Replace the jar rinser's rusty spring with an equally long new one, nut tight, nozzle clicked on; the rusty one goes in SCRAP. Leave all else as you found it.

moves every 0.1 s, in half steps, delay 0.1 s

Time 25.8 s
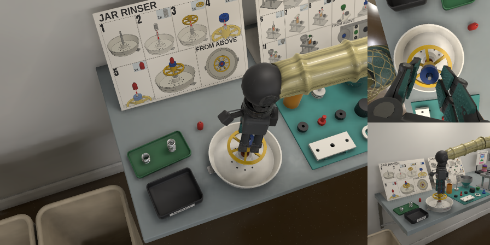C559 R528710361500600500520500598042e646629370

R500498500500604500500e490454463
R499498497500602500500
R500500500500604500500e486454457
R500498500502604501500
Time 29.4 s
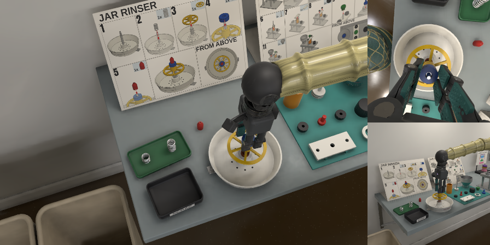C559 R528709361500600500467500594031e647634373

R498502499500396500500
R498502499500394500500e501544523
R498502499500396500500
R498500499498396499500e501540521
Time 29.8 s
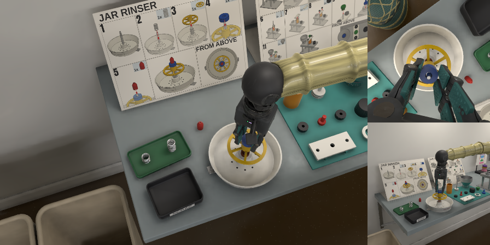C559 R528709361500600500409500541031e647643378

R498502499500396500500
R498500499500396500500e498538517
R498500499500396500500
R498500499498404499500e498530512
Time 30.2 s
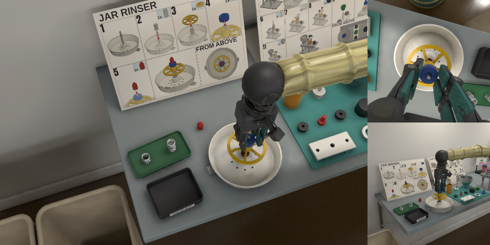C559 R528709361500600500404500472031e647651382

R498502499500420500500
R498502499500452500500e496518507
hold
hold
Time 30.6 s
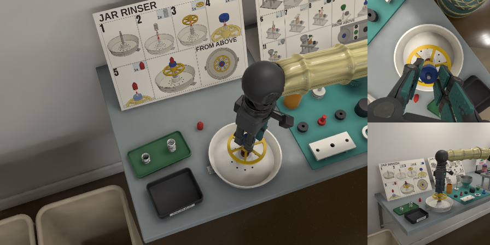C559 R528709361500600500436500424031e646656385

hold
R498502499500510500511
R498502499500522500500
R499500497500546500500e498488495
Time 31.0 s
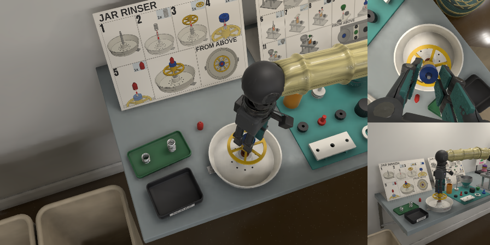C559 R528710362500600500432500427042e646656385

R501498498500570500500
R500498500500588500500e504472488
R500498500500598500500
R500498500500602500500e503466486
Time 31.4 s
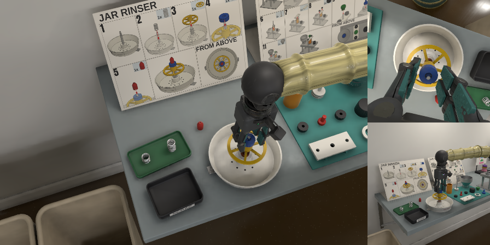C559 R528709361500600500403500475042e647652383

R501498498500604500500
R501500498500606500500e502466483
R500500500500604500500
R500500500500604500500e499462479
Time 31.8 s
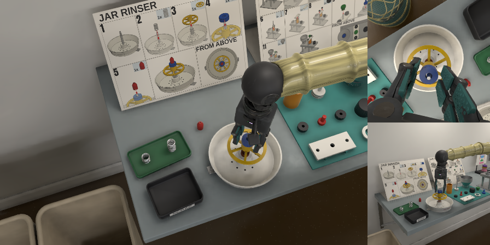C559 R528710361500600500415500553042e647644379

R498498499502604501500
R499498497502604501500e497460476
R501498498500604500500
R500500500499604502500e496460473
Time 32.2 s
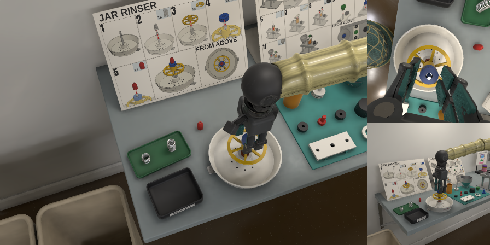C559 R528709361500600501480499598042e647635374

R500498500500604500500
R500498500500604500500e493456467
R498498499500604500500
R501500498500604500500e489456460
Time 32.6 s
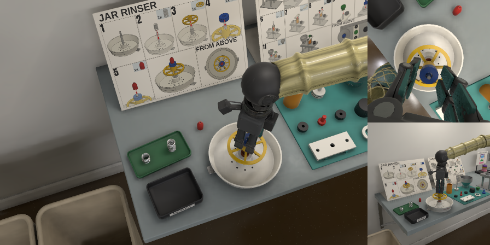C559 R528710361500600500557500583042e645625367

R501498498502604501500
R501498498500604500500e485454456
R498498499499606502500
R498500499500604500500e481454450
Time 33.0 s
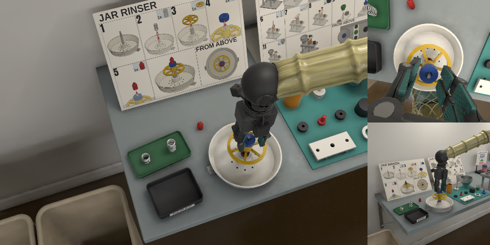C559 R528710361501600500599499516042e642615357

R501498498500604500500
R500498500500604500500e476456442
R500498500500602500500
R500500500502594501500e472462440
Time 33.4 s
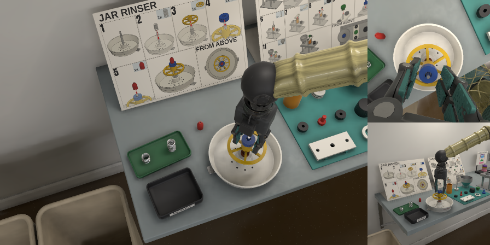C559 R528710361501600499579499439042e637604345

R499498497502580501500
R501500498500548500500
R500500500
hold
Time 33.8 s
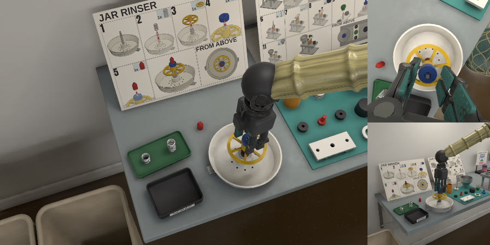C559 R528710361500600500541500409042e632598334

hold
R498498499500490500484
R500498500500478500500e510510519
R500500500500454500500
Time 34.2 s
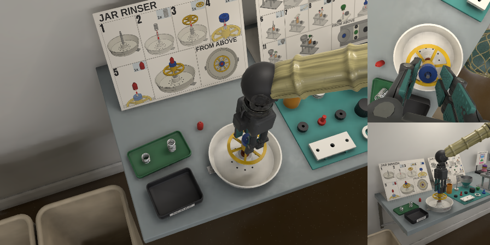C559 R528709361500600500547500411033e632598334

R502502496500430500500e524528549
R502502496500412500500
R501502498498400499494e530544563
R501500498498394499500e528550567
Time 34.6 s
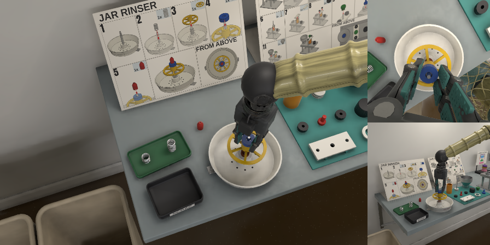C559 R528709361500600500587500450031e637603343

R501500498498394499500e527552564
R501500498500396500500
R501500498500394500500e520552553
R501500498499394497500
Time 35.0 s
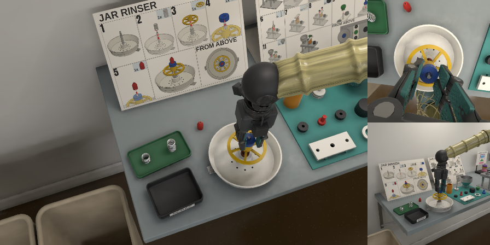C559 R528709361500600501596500528030e642613356

R498500499498396499500e513552548
R498502499500396500500
R498502499500394500500e511550540
R498502499500394500500
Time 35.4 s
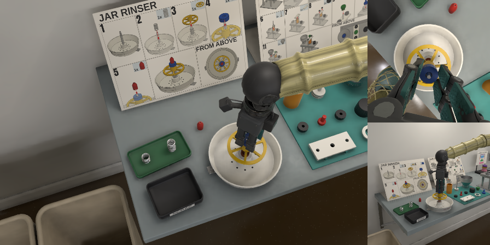C559 R529709361500600501546499589030e645624366

R498502499500396500500e507548533
R498502499500396500500
R499502497500394500500e503546529
R499502497500394500500
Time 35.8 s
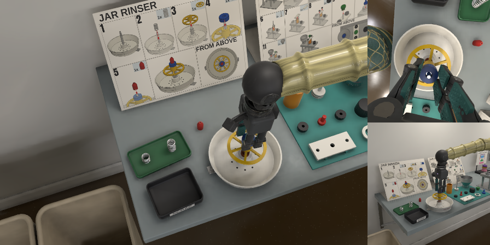C559 R529709361500600501468499595030e647634373

R499502497500394500500e500544525
R499502497500396500500
R499502497498396499500e498540521
R499502497500394500500e498542521
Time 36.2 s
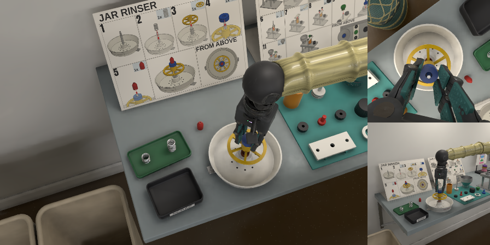C559 R528709362499600500409499541030e648643379

R499500497500396500500e497540519
R499502497498396499500
R499502497499398497500e494534515
R499500497501404498500
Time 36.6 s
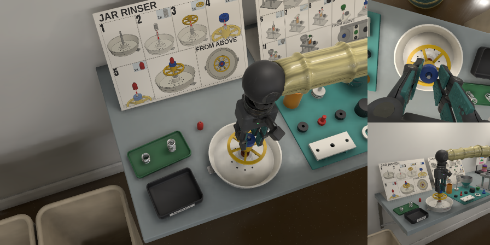C559 R528709362500600500407499463030e647651383

R499500497500418500500e497526510
R501500498500452500500
R501500498500484500500
hold
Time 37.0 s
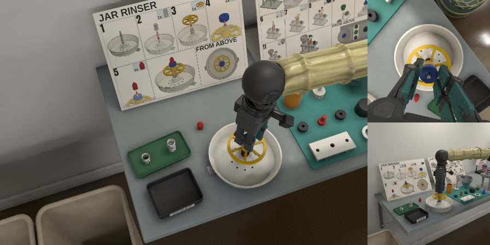C559 R528709362500600500435500424030e646656385

hold
R499498497
R499494497
hold
R501496498
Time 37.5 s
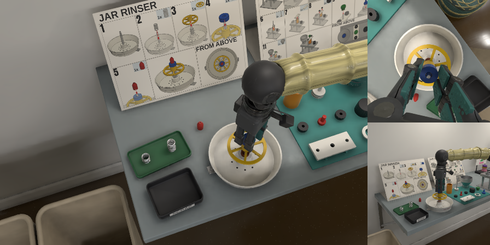C559 R528708361500600500436500423030e646656385

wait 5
R499498497
hold
hold
R501476498
R500454500498502499500e499484493
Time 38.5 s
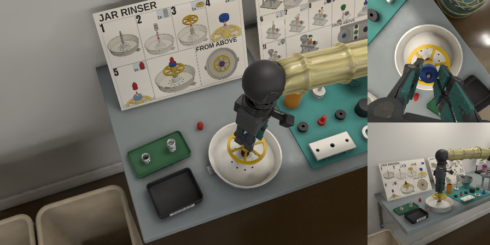C559 R528708361500600500435500424030e646656384

R495450509500516500500e493482492
R489466526500530500500
R483494545500536500500
R477516560500538500500
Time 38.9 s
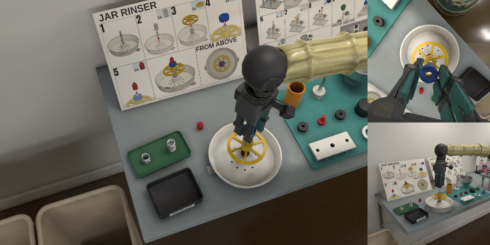C559 R527699364500600500427500432030e646652383

R474528568500538500500e480514503
R471532568502538501500e478518504
R473534569502538501500e476516503
R473532569502538501500e475514500
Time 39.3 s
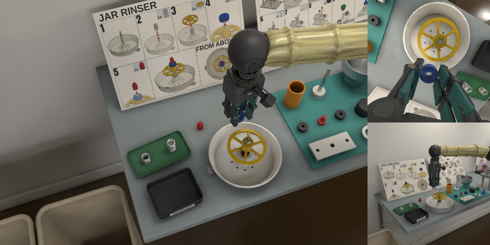C559 R522703376500600499412500453030e641654383

R476534564502538501500e477516501
R478540556502538501500e476518503
R480548546502538501500e480520503
R486556536502538501500e484522505
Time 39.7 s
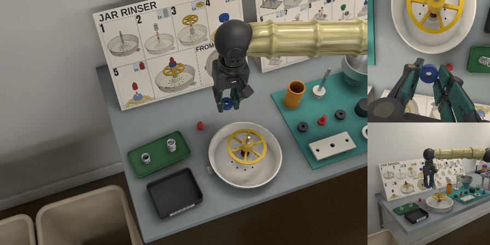C559 R516712392500600499401500484030e635658383

R491560522502536501500e490522506
R494560511502532501500e495520506
R498560504502518501500e496522507
R499556502e501524507
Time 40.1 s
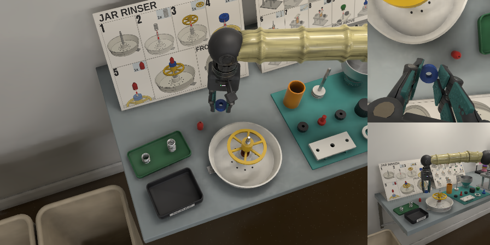C559 R513725398500600499401500512030e633662384

R500554500500500500500e501524507
R501544498e499520506
R501524498
hold
